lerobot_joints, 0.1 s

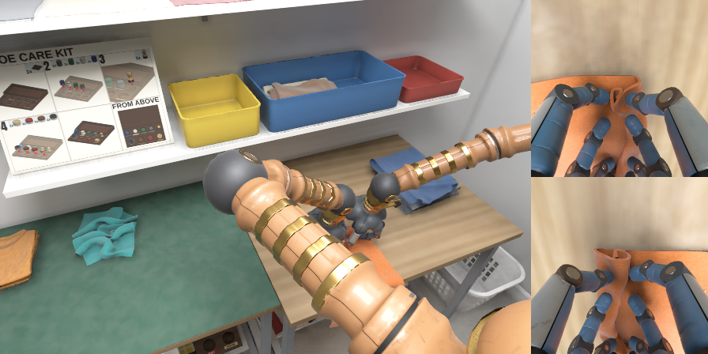R joints 25 89 -117 99 65 -60 -50, 723 -52 33, 29 0 -96, -68 71 -21, 37, tips 0 -24 179, 32 0 179, 0 32 179, -30 1 182. L joints 25 97 -126 102 69 -51 -47, 718 92 34, 30 0 -96, 68 71 21, 38, tips 0 25 179, 32 0 179, 0 -32 179, -25 0 179. Torso joints 342. Base. Camera 79 498 920, 73 -26 -64, -33 -94 1
{"right_j1.pos": 25.0, "right_j2.pos": 89.4, "right_j3.pos": -117.3, "right_j4.pos": 98.9, "right_j5.pos": 65.2, "right_j6.pos": -60.1, "right_j7.pos": -50.3, "right_grip.pos": 19, "right_thumb_x.pos": 0.0, "right_thumb_y.pos": -24.3, "right_thumb_z.pos": 178.8, "right_index_x.pos": 32.5, "right_index_y.pos": -0.2, "right_index_z.pos": 179.1, "right_middle_x.pos": -0.3, "right_middle_y.pos": 32.3, "right_middle_z.pos": 179.1, "right_ring_x.pos": -29.7, "right_ring_y.pos": 0.7, "right_ring_z.pos": 182.0, "left_j1.pos": 25.0, "left_j2.pos": 97.4, "left_j3.pos": -126.1, "left_j4.pos": 101.7, "left_j5.pos": 68.6, "left_j6.pos": -50.7, "left_j7.pos": -47.3, "left_grip.pos": 19, "left_thumb_x.pos": 0.0, "left_thumb_y.pos": 24.8, "left_thumb_z.pos": 179.1, "left_index_x.pos": 32.3, "left_index_y.pos": 0.0, "left_index_z.pos": 178.8, "left_middle_x.pos": 0.4, "left_middle_y.pos": -32.4, "left_middle_z.pos": 178.7, "left_ring_x.pos": -25.4, "left_ring_y.pos": 0.2, "left_ring_z.pos": 179.0, "t1.pos": 342.2, "forward.pos": 0.0, "left.pos": 0.0, "turn_left.pos": 0.0}

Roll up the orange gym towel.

{"right_j1.pos": 25.1, "right_j2.pos": 89.4, "right_j3.pos": -117.1, "right_j4.pos": 98.6, "right_j5.pos": 66.9, "right_j6.pos": -59.9, "right_j7.pos": -51.5, "right_grip.pos": 19, "right_thumb_x.pos": 0.0, "right_thumb_y.pos": -23.8, "right_thumb_z.pos": 179.4, "right_index_x.pos": 32.7, "right_index_y.pos": -0.3, "right_index_z.pos": 179.1, "right_middle_x.pos": -0.4, "right_middle_y.pos": 32.0, "right_middle_z.pos": 179.0, "right_ring_x.pos": -29.4, "right_ring_y.pos": 0.8, "right_ring_z.pos": 181.8, "left_j1.pos": 25.1, "left_j2.pos": 97.4, "left_j3.pos": -125.9, "left_j4.pos": 101.4, "left_j5.pos": 70.4, "left_j6.pos": -50.6, "left_j7.pos": -48.7, "left_grip.pos": 19, "left_thumb_x.pos": 0.0, "left_thumb_y.pos": 24.8, "left_thumb_z.pos": 179.1, "left_index_x.pos": 32.7, "left_index_y.pos": 0.1, "left_index_z.pos": 178.6, "left_middle_x.pos": 0.3, "left_middle_y.pos": -32.1, "left_middle_z.pos": 178.6, "left_ring_x.pos": -25.1, "left_ring_y.pos": 0.1, "left_ring_z.pos": 178.9, "t1.pos": 342.8, "forward.pos": 0.2, "left.pos": -0.1, "turn_left.pos": 0.0}
